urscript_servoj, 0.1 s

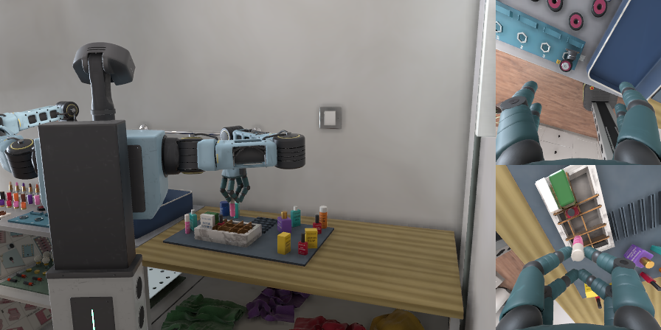R joints 79 96 -75 135 93 -92 85, 326 -346 168, 0 -1 -100, 69 -73 1, 12, tips 19 -14 131, 19 14 131, -19 6 128, -19 -6 128. L joints 110 53 -99 89 -78 98 -54, 508 285 254, 0 0 -100, 0 -100 0, 112, tips 19 66 131, 19 -66 131, -19 -66 131, -19 66 131. Torso joints 661. Base. Camera -1180 -402 599, 98 1 -20, 0 -100 -2
servoj([1.3768, 1.6798, -1.3115, 2.3537, 1.6204, -1.6072, 1.4904]) # right
rq_move(228) # right
set_thumb([0.019, -0.014, 0.131]) # right
set_index([0.019, 0.014, 0.131]) # right
set_middle([-0.019, 0.006, 0.128]) # right
set_ring([-0.019, -0.006, 0.128]) # right
servoj([1.9213, 0.9292, -1.7242, 1.5561, -1.3642, 1.7033, -0.9464]) # left
rq_move(0) # left
set_thumb([0.019, 0.066, 0.131]) # left
set_index([0.019, -0.066, 0.131]) # left
set_middle([-0.019, -0.066, 0.131]) # left
set_ring([-0.019, 0.066, 0.131]) # left
set_torso([0.661])
set_base([0.000, 0.000, 0.0000])

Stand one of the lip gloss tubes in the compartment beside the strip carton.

servoj([1.3772, 1.5435, -1.2813, 2.4008, 1.6361, -1.6422, 1.8234]) # right
rq_move(255) # right
set_thumb([0.019, -0.005, 0.127]) # right
set_index([0.019, -0.002, 0.124]) # right
set_middle([-0.019, -0.003, 0.123]) # right
set_ring([-0.019, 0.003, 0.124]) # right
set_base([0.000, 0.000, -0.0004])
